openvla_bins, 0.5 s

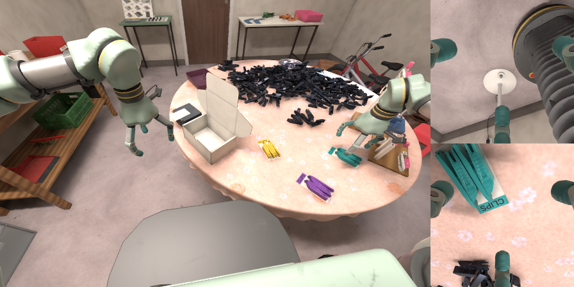R 552 1 627, 4 64 77, -98 -13 15, 100, tips 0 -58 147, 50 29 147, -50 29 147. L -199 -13 484, 0 67 75, 99 -10 9, 97, tips 0 59 147, 47 -27 147, -47 -27 147. Base. Head -8 48. Camera 579, 0 -67 -75

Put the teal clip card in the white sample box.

168 136 152 130 133 133 179 128 128 128 128 128 128 128 128 128 128 128 128 128 128 128 146 128 123 128 124 131 128 132 130 128 128 128 128 128 128
